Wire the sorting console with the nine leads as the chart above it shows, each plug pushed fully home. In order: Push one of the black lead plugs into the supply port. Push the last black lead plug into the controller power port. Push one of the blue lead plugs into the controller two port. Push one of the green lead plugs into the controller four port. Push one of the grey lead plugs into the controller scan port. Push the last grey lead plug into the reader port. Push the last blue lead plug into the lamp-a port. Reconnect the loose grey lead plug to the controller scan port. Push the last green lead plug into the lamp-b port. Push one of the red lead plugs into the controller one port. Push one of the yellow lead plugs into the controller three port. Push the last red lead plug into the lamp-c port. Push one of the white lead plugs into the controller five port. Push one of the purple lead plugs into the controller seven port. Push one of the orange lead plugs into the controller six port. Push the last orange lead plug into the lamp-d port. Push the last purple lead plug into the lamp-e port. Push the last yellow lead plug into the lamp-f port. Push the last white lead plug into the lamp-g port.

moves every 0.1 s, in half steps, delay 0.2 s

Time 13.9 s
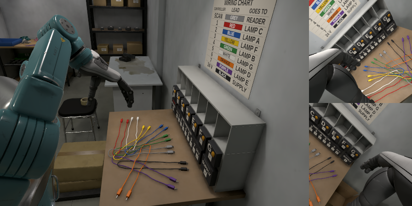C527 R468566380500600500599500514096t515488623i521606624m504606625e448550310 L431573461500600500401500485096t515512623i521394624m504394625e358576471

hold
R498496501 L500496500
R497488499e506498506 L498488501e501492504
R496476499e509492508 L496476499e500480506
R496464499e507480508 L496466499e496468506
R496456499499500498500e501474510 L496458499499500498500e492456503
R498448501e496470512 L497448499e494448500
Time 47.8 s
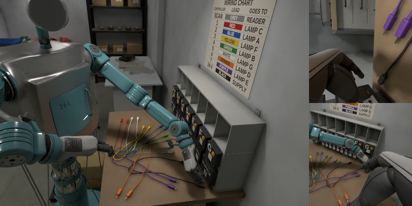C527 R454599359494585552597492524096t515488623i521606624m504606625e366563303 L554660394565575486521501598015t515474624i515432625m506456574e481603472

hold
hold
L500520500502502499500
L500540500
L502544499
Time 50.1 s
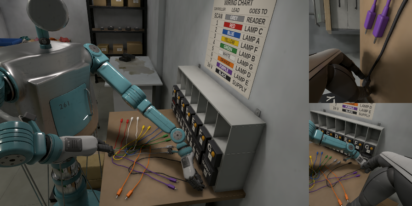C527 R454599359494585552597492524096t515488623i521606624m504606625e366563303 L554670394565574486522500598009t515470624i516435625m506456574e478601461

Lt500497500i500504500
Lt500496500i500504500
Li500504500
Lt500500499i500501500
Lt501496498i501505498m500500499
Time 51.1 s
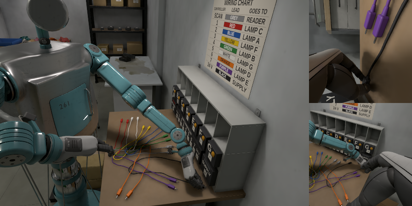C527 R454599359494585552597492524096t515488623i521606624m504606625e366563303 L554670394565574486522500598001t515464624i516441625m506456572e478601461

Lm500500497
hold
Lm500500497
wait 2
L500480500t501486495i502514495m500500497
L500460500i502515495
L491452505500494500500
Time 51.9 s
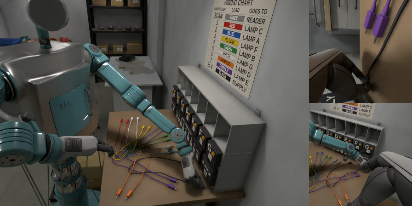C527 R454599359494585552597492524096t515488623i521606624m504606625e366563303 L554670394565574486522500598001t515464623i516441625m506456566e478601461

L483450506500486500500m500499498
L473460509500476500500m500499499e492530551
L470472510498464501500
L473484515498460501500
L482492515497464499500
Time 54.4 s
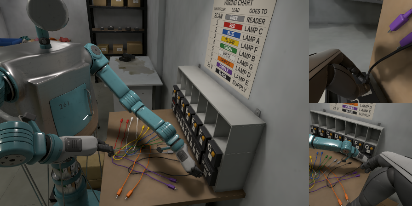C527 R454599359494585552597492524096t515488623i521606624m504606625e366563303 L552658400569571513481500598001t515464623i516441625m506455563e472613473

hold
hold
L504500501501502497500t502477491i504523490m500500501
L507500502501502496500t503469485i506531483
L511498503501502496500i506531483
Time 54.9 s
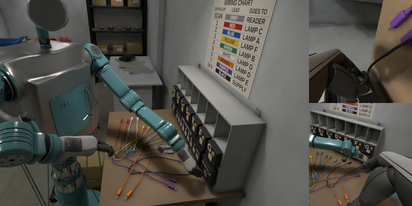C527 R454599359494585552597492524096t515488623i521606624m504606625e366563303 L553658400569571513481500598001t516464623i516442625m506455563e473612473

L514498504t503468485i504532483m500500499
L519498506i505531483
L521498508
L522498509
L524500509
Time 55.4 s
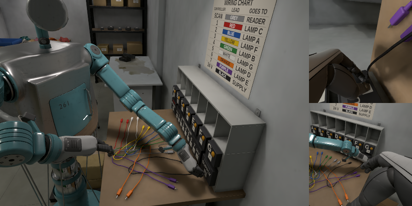C527 R454599359494585552597492524096t515488623i521606624m504606625e366563303 L554658400570570513482500598000t517463623i517442625m507455563e473612473

hold
hold
hold
hold
hold
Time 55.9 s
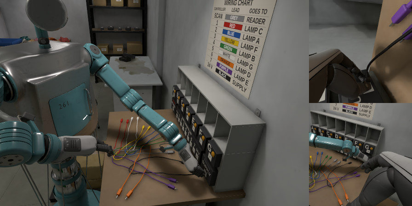C527 R454599359494585552597492524096t515488623i521606624m504606625e366563303 L555658400570570512483500598000t519463624i517442625m507455562e474611473

L513504508
L509506508
L509508509
L515506512
L520504515
L525502517
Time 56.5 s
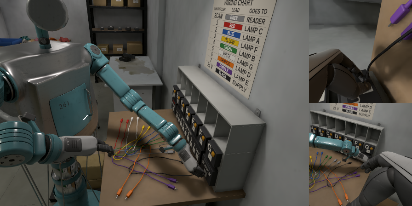C527 R454599359494585552597492524096t515488623i521606624m504606625e366563303 L555658400571570512483501598000t518463624i517442625m507455562e474612473

L522502516
L524502515
hold
L522504516
hold
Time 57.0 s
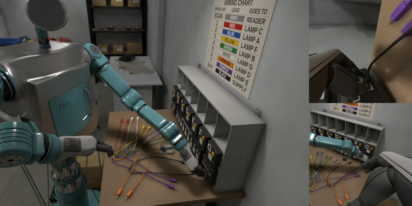C527 R454599359494585552597492524096t515488623i521606624m504606625e366563303 L556658401570570511483501599000t519463624i517442625m507455562e474611473

hold
L511502507t500483493i502517493
L502500499t501500500i500501500
L501500497t500501500i500499500
L500496500t501501500i501498500
L487486498t500501500i500498500
L470468497t500502500i500498500
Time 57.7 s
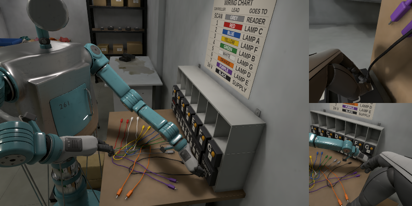C527 R454599359494585552597492524096t515488623i521606624m504606625e366563303 L555658400571570513482500598003t519466624i516441625m507455562e474611473

L457446504500504500500t498507500i499494500m500501504
L454428520501512502500t497507500
L463422548501526504500m500501508
L474428574501538504500t498502500i499498500m500500505
L478472592502546506500m500500503
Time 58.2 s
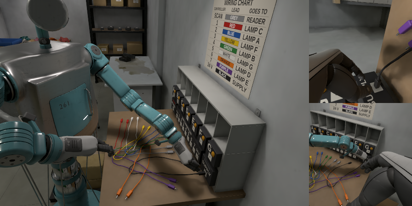C527 R454599359494585552597492524096t515488623i521606624m504606625e366563303 L548647401571570510486500599011t518471624i516435625m507456565e473614481

L477520594503550508500m500500502
L484558579503540508500m500500502
L492576558499528504500
L496578537499518504500m500500502
L497566524501512502500m500500502
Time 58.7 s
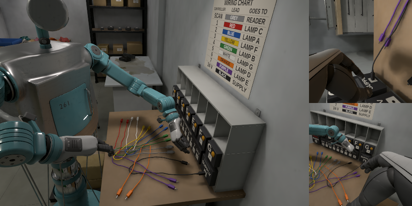C527 R454599359494585552597492524096t515488623i521606624m504606625e366563303 L541642420568572487520499598014t516473624i515433625m507457571e477607510

L498550513
L497536505m499500502
L500520500
Lm500500501
hold
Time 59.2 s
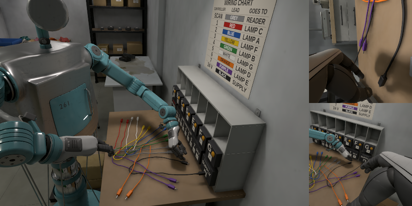C527 R454599359494585552597492524096t515488623i521606624m504606625e366563303 L540660427564574479532499595014t516473624i515433625m506457574e475608513

hold
L503520501500504500500
L503540503499508503500
L503544503499508503500
L504534505498506501500
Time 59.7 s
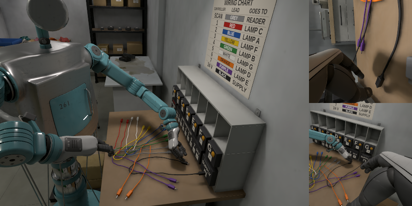C527 R454599359494585552597492524096t515488623i521606624m504606625e366563303 L540662427564574478533499594014t516473624i515433625m507457574e475608512

L501520502500504500500
hold
hold
hold
Lt499496500i500504500
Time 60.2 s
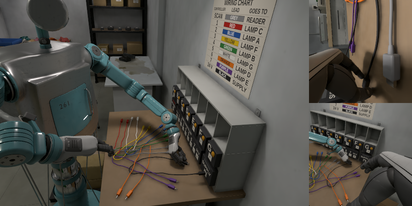C527 R454599359494585552597492524096t515488623i521606624m504606625e366563303 L540670427562574475538500593014t516473624i515433625m507457574e474610508

hold
Li500504500
Lt500496500i500504500
Li500504500
Lt500497500i500505500
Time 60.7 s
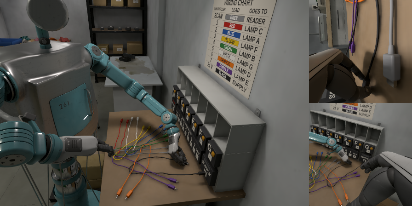C527 R454599359494585552597492524096t515488623i521606624m504606625e366563303 L540670427562574475538500593008t515470624i515437625m507457574e474610508

Lt500496500i501505500
Li501505500
Lt500499499i500502499
Lt501494498i501507497m500500498
Lt501489496i502511495m500500497
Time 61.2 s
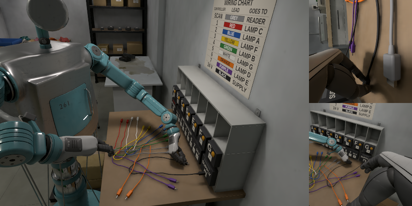C527 R454599359494585552597492524096t515488623i521606624m504606625e366563303 L540669427562574475538500593003t515467625i516441626m507457574e474610509

Lt501487496i502511496m500500497
Lm500500497
Lm500500497
Lm500500497
Lm500500497
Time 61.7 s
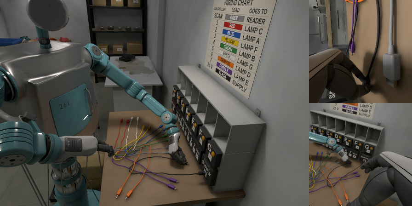C527 R454599359494585552597492524096t515488623i521606624m504606625e366563303 L540670427562574475538500593001t515466624i516443625m507457571e474610509

hold
Lm500500497
hold
Lt502489496m500500497
hold
L502496499t502487496i502513496m500499498
L503476501t502485496i502514495m500499498
L500454500500496500500t502485495i502515494
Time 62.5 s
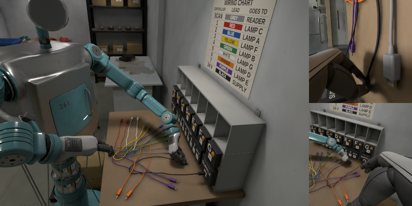C527 R454599359494585552597492524096t515488623i521606624m504606625e366563303 L540670427562574475538500593001t515465624i516443625m507456565e474610508

L499444496501482502500
L498448488501466502500t502485495
L501462483500454500500
L503478482497448499500
L506490485497450499500
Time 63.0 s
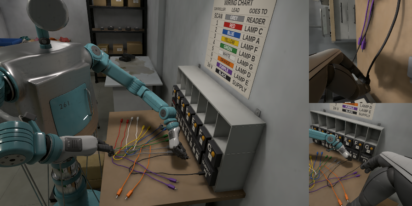C527 R454599359494585552597492524096t515488623i521606624m504606625e366563303 L541659427564575483526499597001t515465624i516443625m507455563e475607512

L509496491500456500500
L517504494500470500500
L523514499500484500500
L518514503
hold
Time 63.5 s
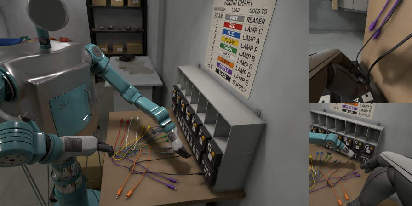C527 R454599359494585552597492524096t515488623i521606624m504606625e366563303 L543656424566575508488501599001t515465624i516443625m507455563e469617503

hold
hold
L506502500501500497500
L513504500502500493500
L515504501
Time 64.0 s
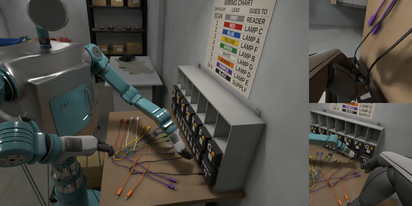C527 R454599359494585552597492524096t515488623i521606624m504606625e366563303 L545658424566575509485500599001t515465624i516443625m507455563e469617501

L513502502
L513498502
L509500501
L506500500
hold
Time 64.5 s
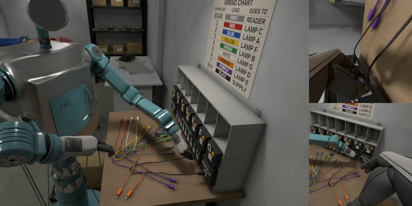C527 R454599359494585552597492524096t515488623i521606624m504606625e366563303 L548658425568572510485500599001t516465624i516443625m507455563e470617500

hold
hold
L505500503500502500500t502475490i505523490m500500501
L508498506500504500500t503467484i506530483
L511498507500504500500i507531483
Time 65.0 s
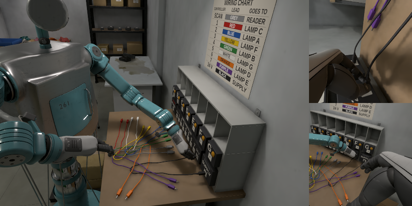C527 R454599359494585552597492524096t515488623i521606624m504606625e366563303 L549658425568572510485500599001t517465624i516443625m507455563e470617500

L515500508i507532483m500500499
L520500508
L522500509t502468484i507532482
L525500511
L525500511
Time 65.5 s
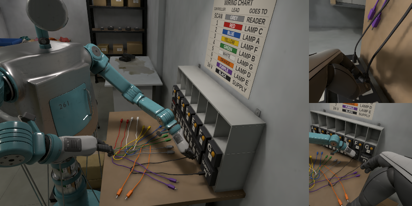C527 R454599359494585552597492524096t515488623i521606624m504606625e366563303 L550658425568573508488500599000t517464624i516443625m507455563e472615501

L525502511
hold
hold
L514504510
L508506512
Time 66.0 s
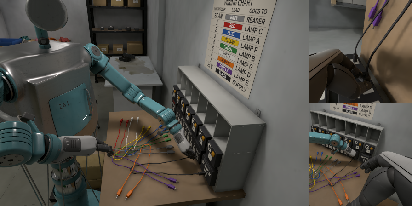C527 R454599359494585552597492524096t515488623i521606624m504606625e366563303 L551658425568573507489501599000t521463623i516442625m507455563e472614500

L511508513
L514506516
L521506518
L528504520
L528504520
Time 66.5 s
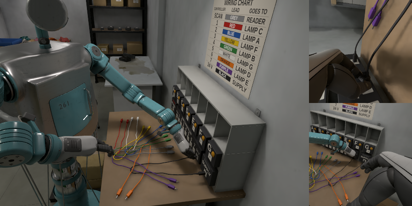C527 R454599359494585552597492524096t515488623i521606624m504606625e366563303 L551658425568573507489501599000t520462623i516442625m507455563e472615501

L523504518
L523504518
hold
hold
L511502509t499484494i503518493
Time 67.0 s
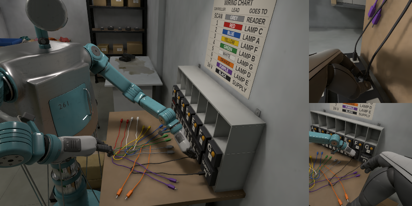C527 R454599359494585552597492524096t515488623i521606624m504606625e366563303 L552658426568573507489501599000t520462623i516442625m507455563e473614501

L503502501t499500500i500501500
L502502499t500501500i500499500
L500498500t500501500i500499500
L487486498t500501499i500499499
L470470497t500502500i500498500
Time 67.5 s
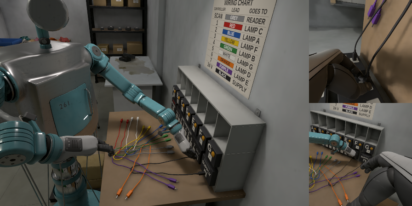C527 R454599360494585552597492524096t515488623i521606624m504606625e366563303 L552658426568573508488500599002t520464623i515439626m507455563e472614501

L453450511500494500500t498508500i500493499m500501504
L447438532500488500500t497508501i500494500
L454438559500480500500t496506501m499501508
L463444586501474502500
L468452601501470502500m500500503e464502563
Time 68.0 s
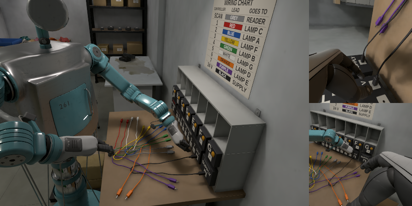C527 R454599359494585552597492524096t515488623i521606624m504606625e366563303 L543648428568572511484500599011t519471623i516434625m507456565e469616507

L470460607500468500500t499501500m500500502
L469474609500466500500m500500502
L468486612501466502500
L468504612501466502500m500500502
L470520611503466501500m500500502
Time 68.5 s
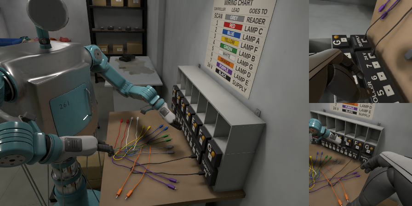C527 R454599359494585552597492524096t515488623i521606624m504606625e366563303 L533636457562573529456501590014t516474624i516433625m506457572e459616523

L470540607503468501500
L474554599500470500500
L477562588500472500500
L479564577500476500500
L484562558500482500500
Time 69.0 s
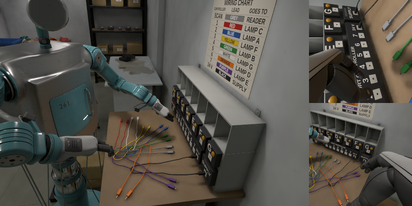C527 R454599359494585552597492524096t515488623i521606624m504606625e366563303 L524645485551574545433501574014t515474624i516433625m506457574e443613539

L489556542502488499500
L494546521
L498534507501498502500
L500518500
L500506500500500500500
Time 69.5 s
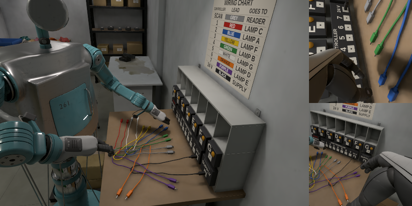C527 R454599359494585552597492524096t515488623i521606624m504606625e366563303 L521659497545573551425500566014t515474624i516433625m506457574e432614541

L500502500
hold
hold
L506520500498502501500
L512540498498504501500
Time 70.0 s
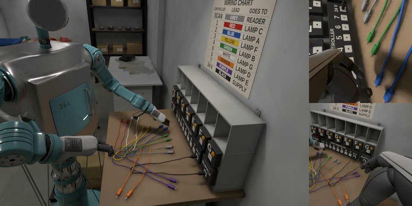C527 R454599359494585552597492524096t515488623i521606624m504606625e366563303 L521661497545573551425500566014t515474624i516433625m506457574e432615540

L509544497
L504536499
L500520500
hold
L500500500
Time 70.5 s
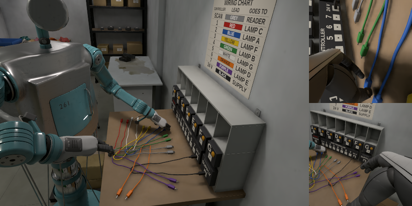C527 R454599359494585552597492524096t515488623i521606624m504606625e366563303 L523669497545574550426500567014t515474624i516433625m506457574e431617537

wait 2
Lt500496500i500504500
hold
Li500504500
Lt500497500i500504500
Lt500497500i500504500
Li500504500
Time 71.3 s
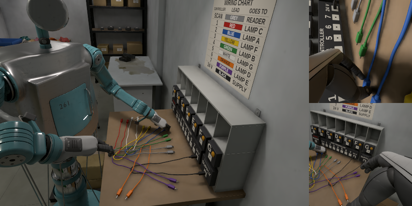C527 R454599359494585552597492524096t515488623i521606624m504606625e366563303 L523669497545574550426500567009t516470624i516437625m506457574e431618537

Lt499497500i500505500
Lt499497500i500505500
Lt499496500i500505500
Lt501497499i501504498
Lt501492497i501508496m500500498
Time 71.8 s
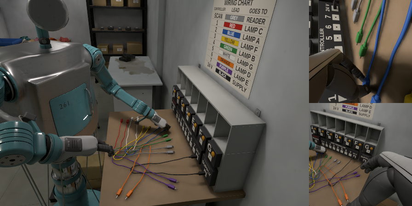C527 R454599359494585552597492524096t515488623i521606624m504606625e366563303 L523669497545574550426500567003t515467624i516442626m506457574e431618537

Lt502487496i502512495m500500497
Li502511496m500500497
Lm500500497
Lm500500497
Lm500500497
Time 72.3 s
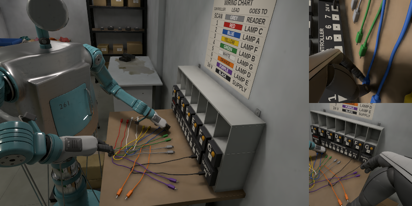C527 R454599359494585552597492524096t515488623i521606624m504606625e366563303 L523669497545574550426500567001t515466624i516443625m506457571e431618537

hold
Lm500500497
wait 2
L500478500t502486495i502514495m500500497
L500454500499504503500t502485495i503515495
L504444501499516503500t502484494i503516494m500499498
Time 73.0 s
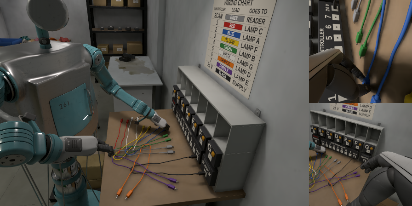C527 R454599359494585552597492524096t515488623i521606624m504606625e366563303 L523669497545574550426500567001t515466624i516443625m506457566e431618537

L508446497500530500500m500499499
L511462494500546500500m500499499
L515482493500556500500
L515492493498558501500
L515494495498556501500
